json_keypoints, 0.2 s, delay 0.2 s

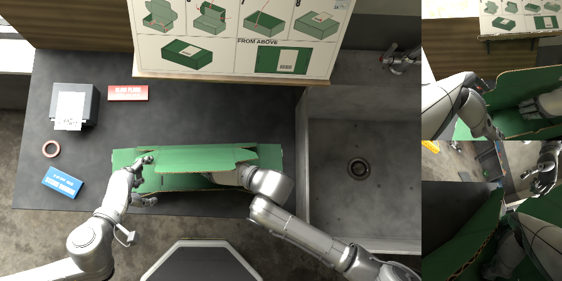R 535 -53 18, 54 15 -83, -10 99 11, 68, tips 12 9 134, 25 94 136, 6 93 135, -11 94 131. L 467 120 161, 23 -52 -82, -97 -16 -18, 61, tips 10 2 134, 17 -104 135, 6 -47 80, -11 -44 71. Base. Camera 381 -25 1079, 20 0 -98, 1 -100 1
{"right": {"points": [471.0, -70.3, 117.4, 539.6, -96.4, 12.8, 531.0, -9.0, 22.6], "thumb": [11.8, 8.9, 133.7], "index": [24.7, 93.6, 135.7], "middle": [6.3, 93.3, 135.2], "ring": [-11.5, 94.3, 131.3]}, "left": {"points": [438.9, 182.0, 259.9, 427.4, 113.8, 153.7, 506.5, 126.4, 168.2], "thumb": [9.9, 2.3, 133.8], "index": [16.9, -103.9, 135.1], "middle": [6.5, -46.8, 80.1], "ring": [-10.7, -43.9, 71.4]}, "base": [0.0, 0.0, 0.000]}

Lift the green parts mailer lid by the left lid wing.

{"right": {"points": [471.9, -69.8, 108.9, 540.0, -97.6, 4.7, 531.7, -12.2, 12.1], "thumb": [11.7, 9.2, 133.6], "index": [28.0, 90.2, 136.2], "middle": [6.3, 93.4, 135.1], "ring": [-11.4, 94.6, 131.3]}, "left": {"points": [519.4, 172.4, 275.3, 513.2, 119.4, 162.0, 582.8, 132.1, 175.1], "thumb": [11.6, -7.9, 132.8], "index": [16.4, -102.8, 135.5], "middle": [6.5, -46.7, 80.7], "ring": [-10.7, -44.1, 71.5]}}
